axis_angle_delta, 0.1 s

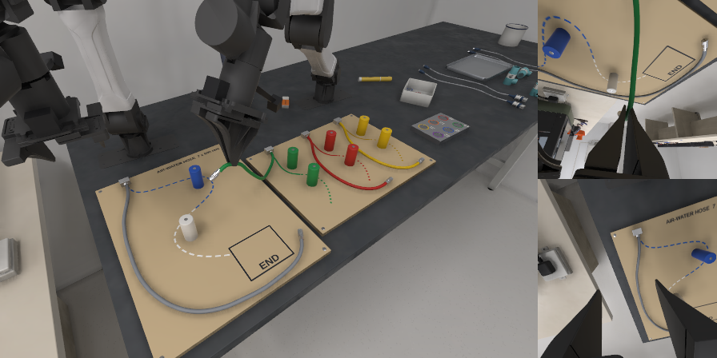R 252 -386 965, -3 1 -100, -1 100 1, 75. L 389 -156 948, 26 -52 -82, 93 36 7, 6. Camera 749 -281 1251, -64 35 -68, 48 88 0

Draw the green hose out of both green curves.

right position: 0.0 0.0 0.0; rotation: -0.71 -0.15 -0.69 0.1
left position: -2.8 -3.0 -1.2; rotation: -0.47 0.56 -0.69 4.4; gripper: 0.3
